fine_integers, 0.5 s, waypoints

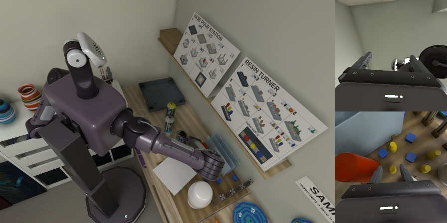R 370 -472 75, 30 -49 -82, -85 -53 0, 50. L 231 183 518, 0 0 100, -95 32 0, 110. Base. Camera -210 -502 1174, 55 31 -78, 58 -81 9
36970,-47157,7464,24009,-13363,7588,4960,23075,18349,51850,-4,-24,12432,11000,0,0,0

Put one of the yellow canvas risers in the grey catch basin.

36681,-47235,3448,24011,-13362,7585,4960,23081,18354,51851,-2,-25,12433,11000,1,9,0
